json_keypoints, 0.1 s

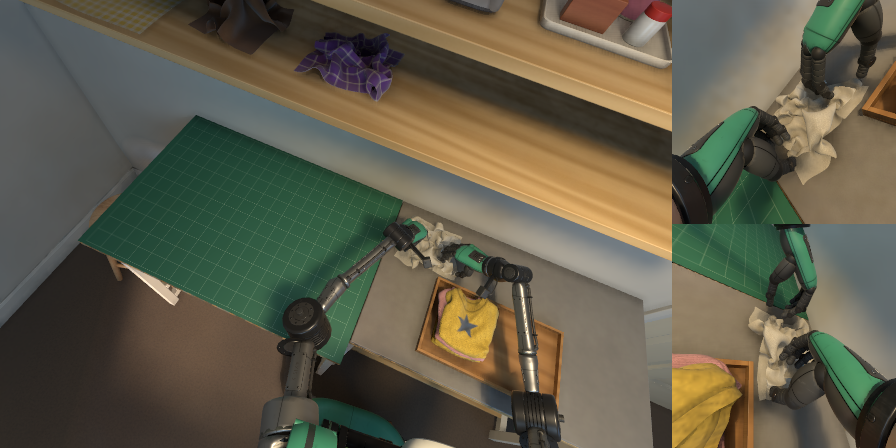R 679 -109 49, 7 6 -100, 57 82 9, 45, tips 15 17 124, 21 77 126, 4 77 125, -13 77 122, -28 80 109. L 708 37 54, 7 -6 -100, -84 53 -9, 27, tips 15 -26 124, 21 -68 125, 4 -68 125, -13 -68 121, -27 -70 109. Base. Camera 162 253 1007, 49 4 -87, 28 -95 12
{"right": {"points": [669.9, -115.5, 168.7, 660.1, -135.0, 46.4, 697.2, -82.1, 52.2], "thumb": [14.6, 17.1, 124.2], "index": [21.1, 76.9, 125.6], "middle": [4.0, 77.1, 125.4], "ring": [-12.9, 77.3, 121.6], "little": [-27.6, 79.8, 109.2]}, "left": {"points": [699.6, 44.8, 173.2, 688.4, 49.8, 51.5, 728.0, 24.7, 56.0], "thumb": [14.6, -26.0, 124.3], "index": [21.1, -68.0, 125.5], "middle": [3.9, -68.2, 125.3], "ring": [-12.6, -68.4, 121.4], "little": [-27.3, -69.9, 109.4]}, "base": [0.0, 0.0, 0.000]}

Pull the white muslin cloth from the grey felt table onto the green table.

{"right": {"points": [673.4, -115.4, 169.3, 659.9, -135.3, 46.6, 703.6, -81.4, 52.9], "thumb": [14.7, 14.7, 124.2], "index": [21.0, 79.4, 125.6], "middle": [4.0, 79.5, 125.4], "ring": [-12.4, 80.2, 121.6], "little": [-27.6, 82.1, 109.2]}, "left": {"points": [701.2, 44.7, 173.7, 686.5, 51.1, 51.7, 733.4, 23.7, 56.8], "thumb": [14.6, -20.0, 124.3], "index": [21.1, -73.0, 125.5], "middle": [3.9, -73.2, 125.3], "ring": [-12.6, -74.4, 121.4], "little": [-27.3, -75.9, 109.4]}}
